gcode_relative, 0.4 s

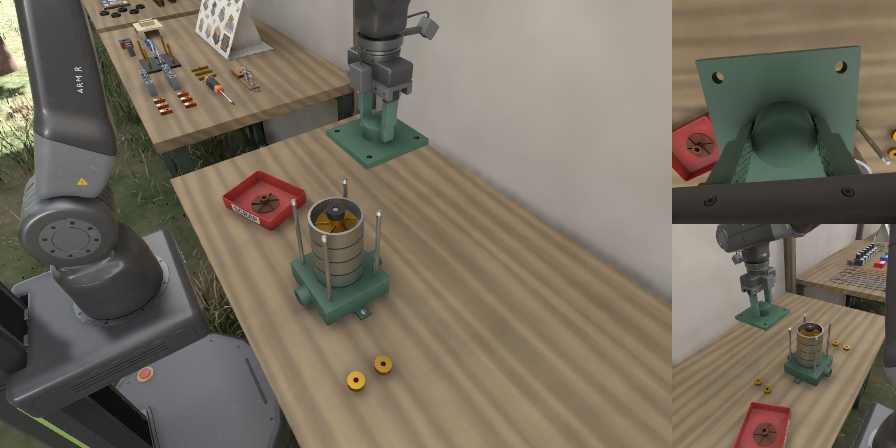R 555 -96 267, 0 0 -100, 2 -100 0, 52. Camera 206 -574 604, 34 63 -70, 86 -51 -4

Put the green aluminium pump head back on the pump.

G91 G1 X-78.7 Y-46.9 Z2.1 A0.0 B0.0 C0.0 S41.7
